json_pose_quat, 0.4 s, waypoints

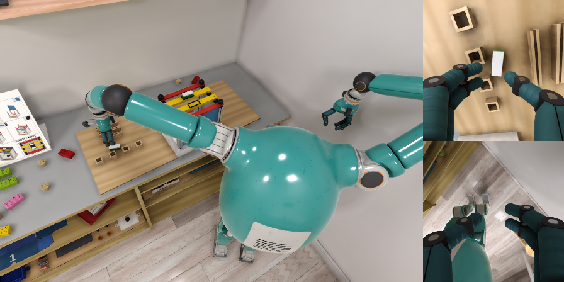R 297 -242 266, 3 1 -100, -6 -100 -1, 31, tips 0 -25 145, 12 23 147, -12 23 147. L 147 731 89, -8 -3 -100, 91 40 -9, 29, tips 0 24 145, 12 -23 146, -12 -22 147. Base. Camera -464 236 1001, 61 3 -79, 15 -99 8
{"right": {"position": [0.297, -0.242, 0.266], "rotation": [0.006, -0.999, 0.031, -0.013], "gripper": 0.031, "thumb": [0.000, -0.025, 0.145], "index": [0.012, 0.023, 0.147], "middle": [-0.012, 0.023, 0.147]}, "left": {"position": [0.147, 0.731, 0.089], "rotation": [0.026, -0.546, -0.837, 0.037], "gripper": 0.029, "thumb": [0.000, 0.024, 0.145], "index": [0.012, -0.023, 0.146], "middle": [-0.012, -0.022, 0.147]}, "base": [0.000, 0.000, 0.000]}

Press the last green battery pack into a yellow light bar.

{"right": {"position": [0.298, -0.242, 0.266], "gripper": 0.030, "thumb": [0.000, -0.024, 0.145], "index": [0.012, 0.023, 0.146], "middle": [-0.012, 0.023, 0.146]}, "left": {"position": [0.146, 0.731, 0.080], "rotation": [0.026, -0.545, -0.837, 0.036], "thumb": [0.000, 0.023, 0.146]}}
